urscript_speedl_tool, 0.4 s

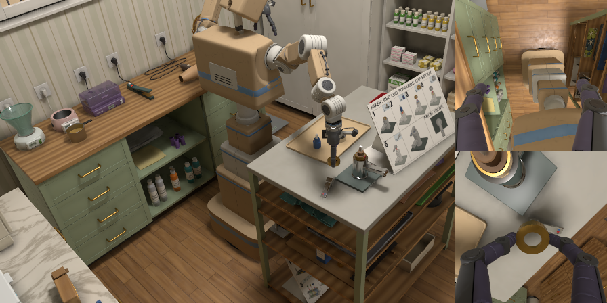R 264 1062 1348, 0 100 -1, -23 0 -97, 39, tips 0 -26 145, 0 30 145. L 82 888 2316, 0 100 0, 68 0 -73, 126, tips 0 75 146, 0 -74 147. Base. Camera 2035, -8 58 81, 99 14 0

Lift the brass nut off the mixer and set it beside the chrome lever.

speedl(in_tool([-0.152, 0.002, 0.145, 0.01, 0.00, 0.79]), a=5) # right
rq_move(205) # right
set_thumb([0.000, 0.000, 0.000]) # right
set_index([0.000, 0.000, 0.000]) # right
speedl(in_tool([0.000, 0.000, 0.000, 0.00, 0.00, 0.00]), a=5) # left
rq_move(0) # left
set_thumb([0.000, 0.000, 0.000]) # left
set_index([0.000, 0.000, 0.000]) # left
set_base([0.000, 0.000, 0.000])
